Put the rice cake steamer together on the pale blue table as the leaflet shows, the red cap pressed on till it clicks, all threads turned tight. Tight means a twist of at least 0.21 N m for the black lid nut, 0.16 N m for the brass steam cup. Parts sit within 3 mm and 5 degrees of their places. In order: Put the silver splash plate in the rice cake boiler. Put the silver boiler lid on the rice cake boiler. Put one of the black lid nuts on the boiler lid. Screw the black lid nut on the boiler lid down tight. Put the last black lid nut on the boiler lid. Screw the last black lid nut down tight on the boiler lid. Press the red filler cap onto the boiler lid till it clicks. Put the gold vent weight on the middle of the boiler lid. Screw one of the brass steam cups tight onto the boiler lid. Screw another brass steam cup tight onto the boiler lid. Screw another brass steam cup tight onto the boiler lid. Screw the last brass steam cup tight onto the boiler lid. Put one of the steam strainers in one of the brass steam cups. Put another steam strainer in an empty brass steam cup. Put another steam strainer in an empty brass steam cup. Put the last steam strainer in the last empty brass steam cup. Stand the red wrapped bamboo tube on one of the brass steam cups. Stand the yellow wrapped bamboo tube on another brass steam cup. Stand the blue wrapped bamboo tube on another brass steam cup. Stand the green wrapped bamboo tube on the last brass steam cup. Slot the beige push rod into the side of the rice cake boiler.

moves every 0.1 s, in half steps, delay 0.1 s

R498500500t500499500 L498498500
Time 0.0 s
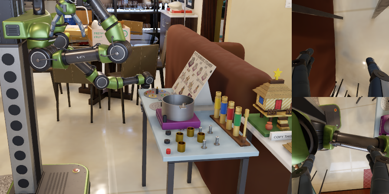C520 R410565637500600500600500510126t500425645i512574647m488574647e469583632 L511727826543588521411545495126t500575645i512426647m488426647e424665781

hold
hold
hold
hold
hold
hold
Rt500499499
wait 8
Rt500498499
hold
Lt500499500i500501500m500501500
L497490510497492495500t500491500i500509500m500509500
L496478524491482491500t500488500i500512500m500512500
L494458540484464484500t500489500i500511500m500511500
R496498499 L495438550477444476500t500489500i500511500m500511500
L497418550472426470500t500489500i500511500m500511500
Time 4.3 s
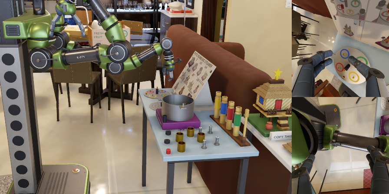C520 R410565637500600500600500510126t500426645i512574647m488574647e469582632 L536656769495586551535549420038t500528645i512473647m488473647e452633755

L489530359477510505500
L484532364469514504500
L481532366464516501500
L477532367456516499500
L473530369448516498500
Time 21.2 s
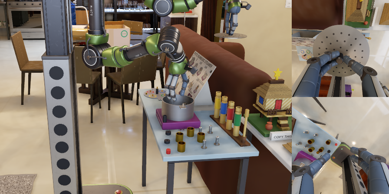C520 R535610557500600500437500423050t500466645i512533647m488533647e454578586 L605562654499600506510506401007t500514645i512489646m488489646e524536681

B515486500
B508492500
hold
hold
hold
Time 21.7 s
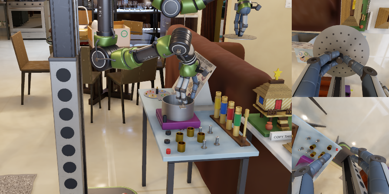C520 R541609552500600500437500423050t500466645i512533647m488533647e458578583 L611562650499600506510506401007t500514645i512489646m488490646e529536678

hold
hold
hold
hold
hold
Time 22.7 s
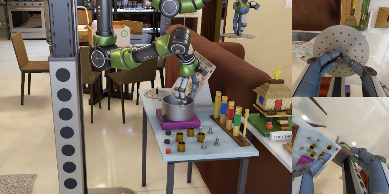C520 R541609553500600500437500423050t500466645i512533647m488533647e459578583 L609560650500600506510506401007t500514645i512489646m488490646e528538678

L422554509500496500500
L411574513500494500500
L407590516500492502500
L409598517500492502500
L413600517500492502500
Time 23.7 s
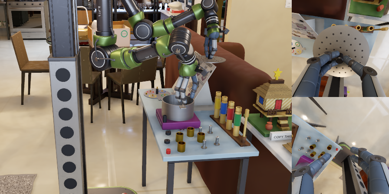C520 R541609553500600500437500423050t500466645i512533647m488533647e459578582 L576595656499600505521506402007t500514645i512489646m488490646e490569684

L419606516500488500500
L421606517500488500500
L421608517500488500500
L421608517500486500500
L421608515500486500500
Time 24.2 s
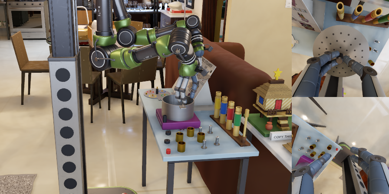C520 R541609553500600500437500423050t500466645i512533647m488533647e459578582 L561616659498600505529506404007t500514645i512489646m488490646e473575687

L423606515500486498500
L430602512500486498500
L440594511500488498500
L458578508500492500500
L477558505
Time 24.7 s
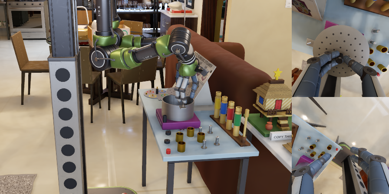C520 R541609553500600500437500423050t500466645i512533647m488533647e459578582 L546638662498600505538506408007t500514645i512489646m488490646e456578690

L490534502500498500500
hold
hold
hold
hold
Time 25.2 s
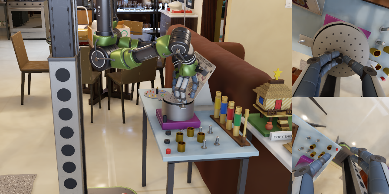C520 R541609553500600500437500423050t500466645i512533647m488533647e459578582 L543646662497600505540506408007t500514645i512489646m488490646e453578690

hold
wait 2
L498512502502500498500
L498526502
L498542502
L498552502
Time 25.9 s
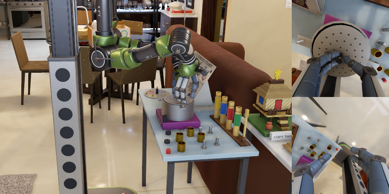C520 R541609553500600500437500423050t500466645i512533647m488533647e459578582 L543649662498600506540506409007t500514645i512489646m488490646e453578690

L498554502
L498548502t500491496i500507497m500508497
L498532500
hold
hold
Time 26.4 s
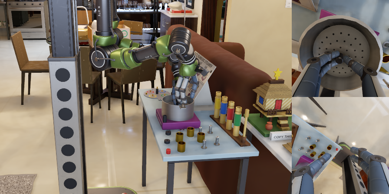C520 R541609553500600500437500423050t500466645i512533647m488533647e459578582 L543658662498600506540506409007t500514644i512489646m488489646e455578690

hold
L498502502
L498506502
L498510502
L498512502
L498498502
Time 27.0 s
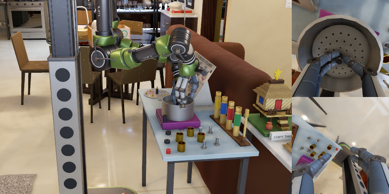C520 R541609553500600500437500423050t500466645i512533647m488533647e459578582 L543658662498600506540506409007t500513644i512489646m488489646e456578690

hold
hold
hold
hold
hold
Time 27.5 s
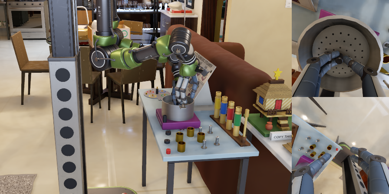C520 R541609553500600500437500423050t500466645i512533647m488533647e459578582 L543658662498600506540506409007t500513644i512489646m488489646e455578690

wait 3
Lt500496499i500504499m500504498
Lt500501500i500501500m500501500
Lt500501500i500499500m500499500
L498496500t500503500i500497500m500497500
L498482500t500503500i500496500m500496500
L498464502t500509501i500490500m500489500
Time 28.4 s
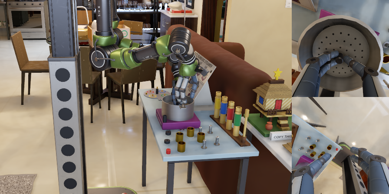C520 R541609553500600500437500423050t500466645i512533647m488533647e459578582 L543658662498600506540506409012t500516644i512487647m488487647e455578690

L495444505502494500500t500510501i500487500m500487500
L494432515502486500500i500490500
L488432537500474498500
L484442564500464498500t500502500
L480456592500456498500
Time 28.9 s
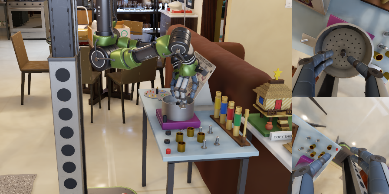C520 R541609553500600500437500423050t500466645i512533647m488533647e459578582 L543646666498600506548506413035t500526645i512474647m488474647e451578690

L478468610500454498500
L476480624500456498500
L474490632502460500500
L476498638502464500500
L476506638502470500500
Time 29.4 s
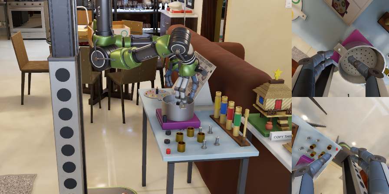C520 R541609553500600500437500423050t500466645i512533647m488533647e459578582 L538641693497600505574506433036t500527645i512474647m488473647e441578689

L475512640502476500500
L473516640502482500500
L473518640502486500500
L472522637500490500500
L470526637500492500500
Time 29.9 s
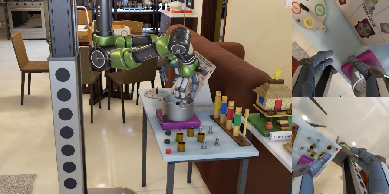C520 R541609553500600500437500423050t500466645i512533647m488533647e459578582 L534644718496600504583505444036t500527645i512474647m488473647e444578687

L470530637
L468534635502496502500
L468536635502498502500
L467538630502498502500
L463542628500498502500
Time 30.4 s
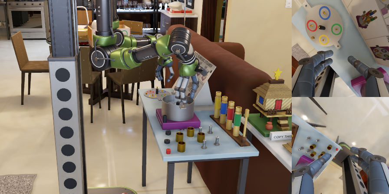C520 R541609553500600500437500423050t500466645i512533647m488533647e459578582 L528650747496600503585505447036t500527645i512474647m488473647e454578693

L460546617500496502500
L460546603
L467544574502496500500
L475536549
L484524524502498500500
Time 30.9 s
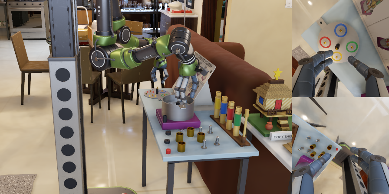C520 R541609553500600500437500423050t500466645i512533647m488533647e459578582 L521661769495600503586506449036t500527645i512474647m488473647e463576709

hold
hold
hold
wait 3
L498500498
hold
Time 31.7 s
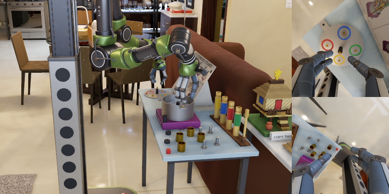C520 R541609553500600500437500423050t500466645i512533647m488533647e459578582 L520663770495600503586506449036t500527645i512474647m488473647e463575710

hold
L500514498t500496500i500505500m500505500
L500532500
L500552500t500496500i500505500m500505500
L498564500t500496500i500505500m500505500
L498562500t500496500i500505500m500505500
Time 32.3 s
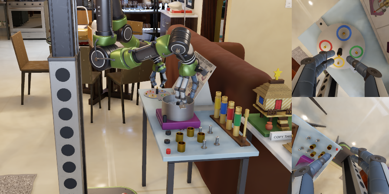C520 R541609553500600500437500423050t500466645i512533647m488533647e459578582 L520670770495600503586506449026t500522645i512480647m488479647e466574713

L498550500t500496500i500505500m500505500
L498530500t500496500i500505500m500505500
Lt500496500i500505500m500505500
Lt500496500i500505500m500505500
Lt500496500i500505500m500505500
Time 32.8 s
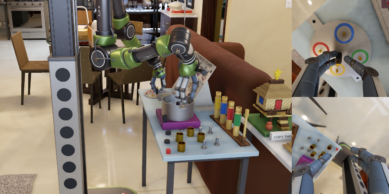C520 R541609553500600500437500423050t500466645i512533647m488533647e459578582 L520677771495600503586506449013t500516645i512486647m488486647e468573717

Lt500496500i500500499m500505500
Lt500496500i500499499m500500499
Lt500496501m500499500
Lt500498499i500504499m500504499
Lt500495497i500507498m500509497
Lt500491495i500511497m500512496
Lt500494497i500507498m500507497
Li500505498
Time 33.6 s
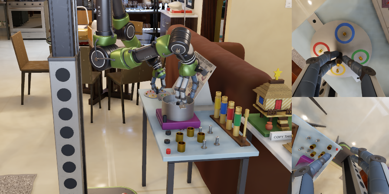C520 R541609553500600500437500423050t500466645i512533647m488533647e459578582 L520677770495600503586506449005t500512645i512489646m488491646e468573717

L498488498t500494497m500505498
L498472498
L498448486t500493497i500505498
L497424467500502500500
L499406441500504500500t500492497i500506498m500506498
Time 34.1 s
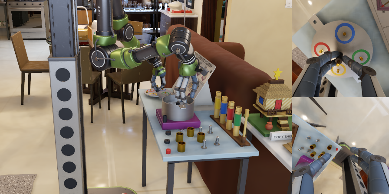C520 R541609553500600500437500423050t500466645i512533647m488533647e459578582 L520672770495600503586506449005t500512644i512489646m488491646e467574714

L502400419500506500500t500491496i500507497m500507497
L506402402t500490496i500508497m500508497
L510412390500504500500
L515420383
L520430380498502500500
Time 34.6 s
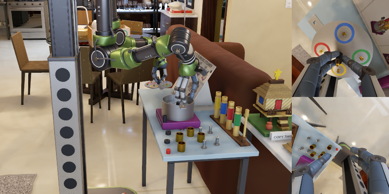C520 R541609553500600500437500423050t500466645i512533647m488533647e459578582 L521652749495600504584507447004t500511644i512489646m488491646e453578693

L522436376498502500500
L525442374
L525448372
L527454371
L530458369
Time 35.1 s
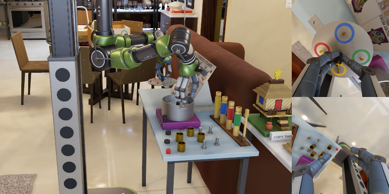C520 R541609553500600500437500423050t500466645i512533647m488533647e459578582 L526641726494600504584507446004t500511644i512489646m488491646e444578685

L533462370
L535466370
L536472368498498500500
L536476366
L538482366
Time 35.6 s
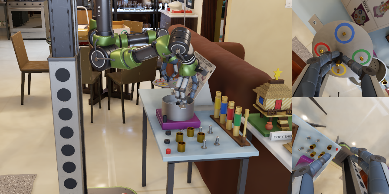C520 R541609553500600500437500423050t500466645i512533647m488533647e459578582 L533634698494600504584507446004t500511644i512489646m488491646e437577687

L540488366
L540494366
L539504374
L535514388
L527526415
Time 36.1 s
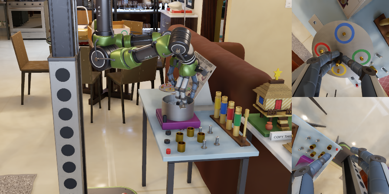C520 R541609553500600500437500423050t500466645i512533647m488533647e459578582 L541634669494600504584507447004t500511644i512489646m488491646e445578692

L516534446
L508532475
hold
hold
hold
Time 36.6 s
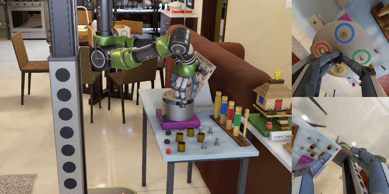C520 R541609553500600500437500423050t500466645i512533647m488533647e459578582 L544639662494600503584507447004t500511644i512489646m488491646e449578691

hold
L498498500
hold
hold
hold
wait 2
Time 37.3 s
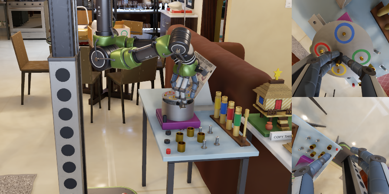C520 R541609553500600500437500423050t500466645i512533647m488533647e459578582 L544639661494600503584507447004t500511644i512489646m488491646e449578691

hold
L498496502t500492497i500509497
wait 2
L498498502502502502500
L497500504505506509500
L499502504506506511500
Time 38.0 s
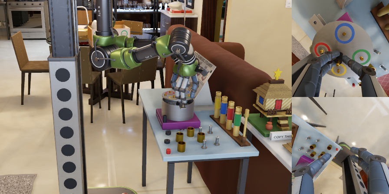C520 R541609553500600500437500423050t500466645i512533647m488533647e459578582 L544639662494600504584507446004t500512645i512490646m488491646e449578691

L499506504
L500508502
L498506502502502500500
L496506501
L496510501
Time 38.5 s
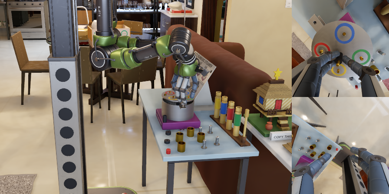C520 R541609553500600500437500423050t500466645i512533647m488533647e459578582 L544641662489599507582513444004t500512645i512490646m488491646e452578690

L498496502500500500500
L498496502
hold
hold
hold
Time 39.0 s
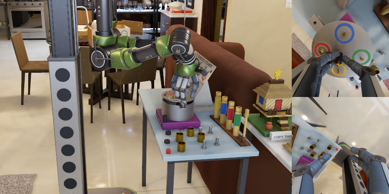C520 R541609553500600500437500423050t500466645i512533647m488533647e459578582 L544641662489599507582513444004t500512645i512490646m488491646e452578690

hold
hold
hold
hold
L498494500
L498490500500500498500
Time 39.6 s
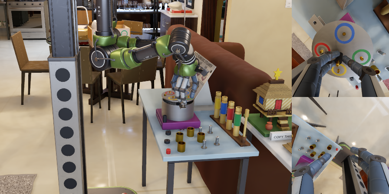C520 R541609553500600500437500423050t500466645i512533647m488533647e459578582 L544641662489599507582513444004t500512645i512490646m488491646e452578690

hold
L498492502
hold
hold
L498496500
hold
